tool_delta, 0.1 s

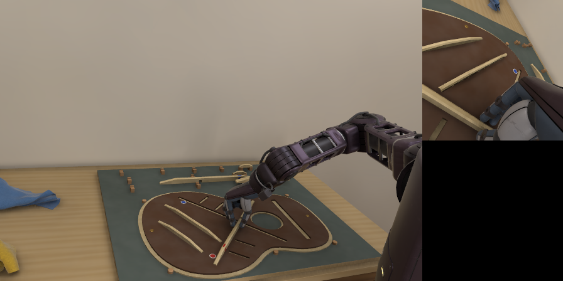R 130 520 831, 8 100 -1, -87 8 49, 11, tips 12 23 105, 20 44 106, 5 49 105, -8 35 51, -18 34 46. Base. Camera 558, 5 35 93, 99 -13 0

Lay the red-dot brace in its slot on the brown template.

R486504487500500503531t501488499i500522499m500515500r500500502l500499502
